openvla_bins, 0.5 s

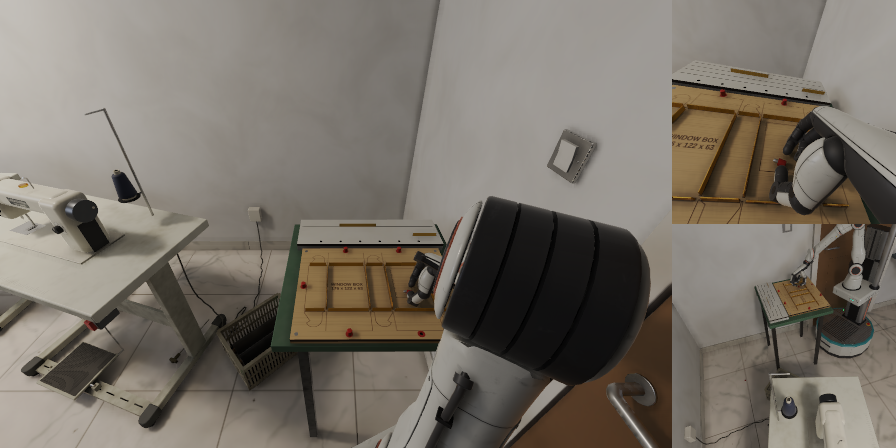R 217 200 825, -38 72 58, 29 -51 81, 11, tips 24 44 155, 25 90 156, 9 62 106, -14 57 94, -30 55 84. Base. Head -23 36. Camera 1473, 0 -81 -59

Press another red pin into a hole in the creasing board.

129 132 131 125 134 120 20 128 128 128 128 128 128 128 128 128 128 128 128 128 128 128 128 128 128 128 128
